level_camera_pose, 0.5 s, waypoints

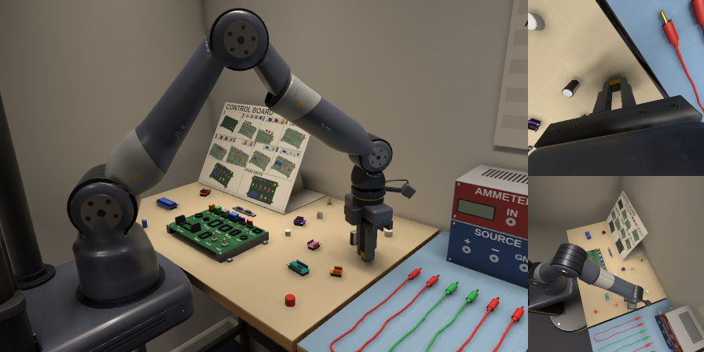R 202 444 775, 0 100 0, 35 0 -94, 18. Base. Camera 1315, -1 32 95, 100 4 0
R550611444500600500535500406018 B500500500

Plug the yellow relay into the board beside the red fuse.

R543601447500600500541500409000
